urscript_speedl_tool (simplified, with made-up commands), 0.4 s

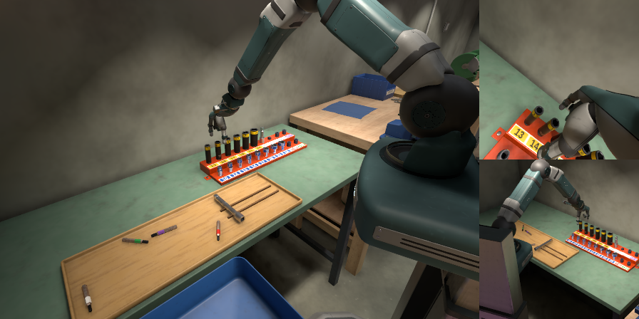R -95 409 907, -5 100 -5, -59 1 81, 53, tips 15 0 124, 15 94 125, 6 43 74. Base. Camera 554, -1 49 87, 100 3 0

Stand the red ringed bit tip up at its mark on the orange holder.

speedl(in_tool([0.057, -0.132, 0.009, 0.06, -0.03, -0.14]), a=5)
rq_move(110)
set_thumb([0.000, 0.000, 0.000])
set_index([0.000, 0.000, 0.000])
set_middle([0.000, 0.000, 0.000])
set_base([0.000, 0.000, 0.000])
